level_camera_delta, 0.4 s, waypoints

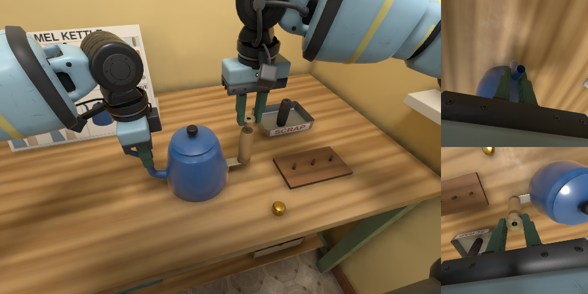R 61 264 352, 0 100 0, -96 0 -27, 28. L -158 331 297, 0 100 -1, -31 1 95, 14. Camera 1231, 0 71 71, 100 0 0

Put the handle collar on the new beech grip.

R501518500500500500472 L500500500500500500496
